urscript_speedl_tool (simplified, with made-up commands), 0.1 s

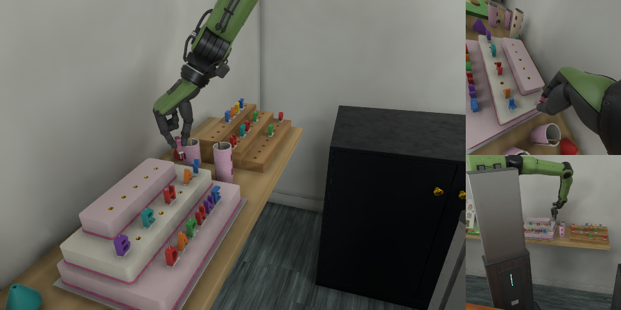R -139 333 682, 3 100 -4, -95 2 -31, 0, tips 15 36 125, 16 56 126, 6 44 65, -10 42 58. Base. Camera 478, -2 48 88, 100 4 0

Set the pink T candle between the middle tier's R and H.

speedl(in_tool([0.020, 0.093, -0.023, 0.00, -0.62, 0.34]), a=5)
rq_move(255)
set_thumb([0.000, 0.000, 0.000])
set_index([0.000, 0.000, 0.000])
set_middle([0.000, 0.000, 0.000])
set_ring([0.000, 0.000, 0.000])
set_base([0.000, 0.000, 0.00])
